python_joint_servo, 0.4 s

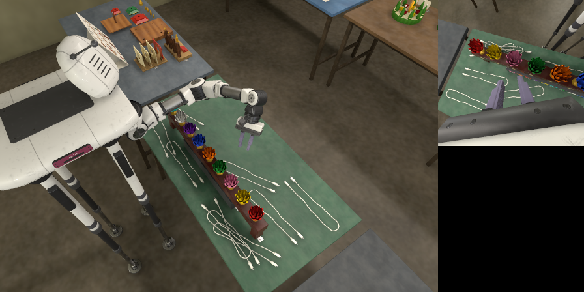R joints -2 94 66 81 59 101 60, 587 -396 1160, -45 -26 -85, -50 87 0, 28. Torso joints 678. Base. Camera 76 -956 2248, 32 47 -82, 81 -58 -2
arm.servo_j([-0.030, 1.647, 1.148, 1.414, 1.036, 1.762, 1.050])
arm.gripper.move(0.028)
torso.move(0.678)
base.move(0.000, 0.000, 0.000)

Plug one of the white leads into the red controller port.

arm.servo_j([0.036, 1.633, 1.150, 1.057, 1.054, 1.794, 1.212])
